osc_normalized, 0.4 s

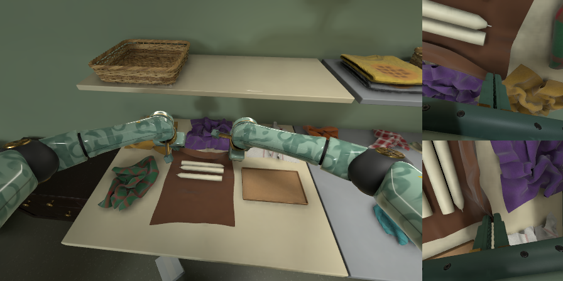R 582 -31 884, 41 13 -90, 91 1 41, 6. L 586 200 881, 40 0 -92, 0 100 0, 2. Base. Head 6 46. Camera 136 8 1406, 69 7 -72, 10 -100 0

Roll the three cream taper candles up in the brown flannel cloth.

[-0.028, 0.002, 0.044, -0.021, 0.007, -0.008, 0.88, -0.026, 0.000, 0.061, -0.014, -0.018, -0.001, 0.96, 0.000, 0.000, 0.000, 0.000, 0.000]
